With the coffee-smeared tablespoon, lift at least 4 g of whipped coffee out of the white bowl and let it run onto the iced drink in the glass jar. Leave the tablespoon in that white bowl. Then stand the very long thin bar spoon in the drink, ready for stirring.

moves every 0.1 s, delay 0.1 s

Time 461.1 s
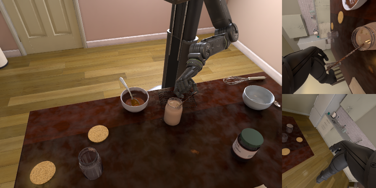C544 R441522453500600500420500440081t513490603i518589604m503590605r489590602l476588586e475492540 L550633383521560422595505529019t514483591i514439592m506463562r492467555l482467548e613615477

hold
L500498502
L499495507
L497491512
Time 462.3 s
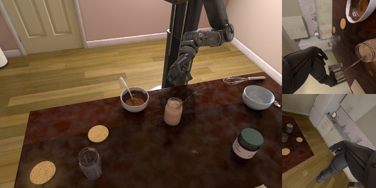C544 R441522453500600500420500440081t513490603i518589604m503590605r489590602l476588586e475492540 L542626398521559422595505529027t513487591i513434592m506463562r492467555l482467550e608619487

L489494518t500502500
hold
hold
hold
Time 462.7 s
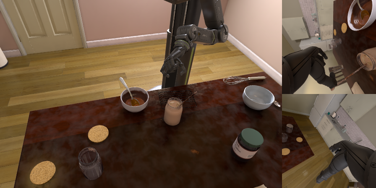C544 R441522453500600500420500440081t513490603i518589604m503590605r489590602l476588586e475492540 L539624404521559422595505529030t513490591i513431592m506463562r492467555l482467550e606620489

hold
hold
hold
hold
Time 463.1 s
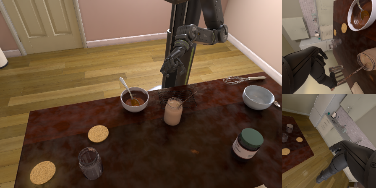C544 R441522453500600500420500440081t513490603i518589604m503590605r489590602l476588586e475492540 L539624404521560422595505529030t513490591i513431592m506463562r492467555l482467550e606620489

hold
hold
hold
hold
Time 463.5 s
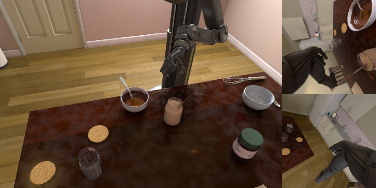C544 R441522453500600500420500440081t513490603i518589604m503590605r489590602l476588586e475492540 L539624404521560422595505529030t513490591i513431592m506463562r492467555l482467550e606620489

hold
hold
hold
hold
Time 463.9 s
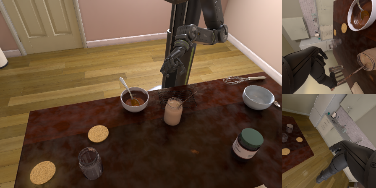C544 R441522453500600500420500440081t513490603i518589604m503590605r489590602l476588586e475492540 L539624404521560422595505529030t513490591i513431592m506463562r492467555l482467550e606620489

hold
hold
hold
hold
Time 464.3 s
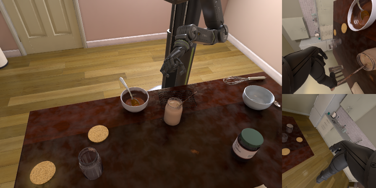C544 R441522453500600500420500440081t513490603i518589604m503590605r489590602l476588586e475492540 L539624404521560422595505529030t513490591i513431592m506463562r492467555l482467550e606620489

done
